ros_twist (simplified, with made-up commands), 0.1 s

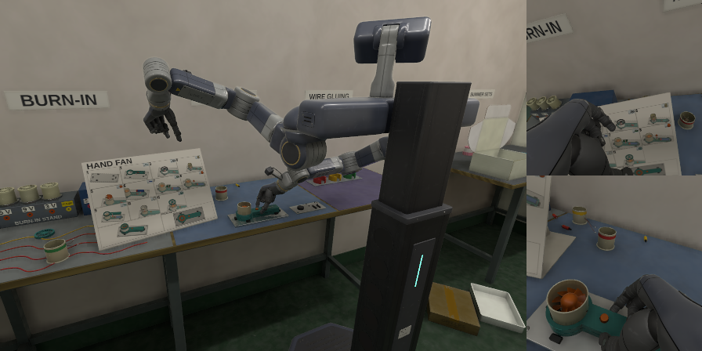R 391 207 36, 0 44 -90, 100 0 0, 18, tips 16 24 124, 16 68 126, 6 45 62, -10 43 56, -22 42 51. L 396 523 358, 15 -34 -93, -91 -41 0, 37, tips 15 -11 124, 15 -82 126, 7 -44 74, -10 -40 66, -21 -39 60. Base. Camera -554 615 533, 86 -39 -32, -40 -91 1

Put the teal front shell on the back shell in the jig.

right_twist: {linear: {x: 0.010, y: -0.002, z: 0.004}, angular: {x: 0.00, y: 0.00, z: 0.00}}
right_gripper: {position: 0.019}
right_thumb: {thumb_x: 0.000, thumb_y: -0.012, thumb_z: 0.000}
right_index: {index_x: 0.000, index_y: 0.031, index_z: 0.000}
right_middle: {middle_x: 0.000, middle_y: 0.000, middle_z: 0.000}
right_ring: {ring_x: 0.000, ring_y: 0.000, ring_z: 0.000}
right_little: {little_x: 0.000, little_y: 0.000, little_z: 0.000}
left_twist: {linear: {x: 0.000, y: 0.000, z: 0.000}, angular: {x: 0.00, y: 0.00, z: 0.00}}
left_gripper: {position: 0.037}
left_thumb: {thumb_x: 0.000, thumb_y: 0.000, thumb_z: 0.000}
left_index: {index_x: 0.000, index_y: 0.000, index_z: 0.000}
left_middle: {middle_x: 0.000, middle_y: 0.000, middle_z: 0.000}
left_ring: {ring_x: 0.000, ring_y: 0.000, ring_z: 0.000}
left_little: {little_x: 0.000, little_y: 0.000, little_z: 0.000}
cmd_vel: {linear: {x: 0.000, y: 0.000}, angular: {z: 0.00}}
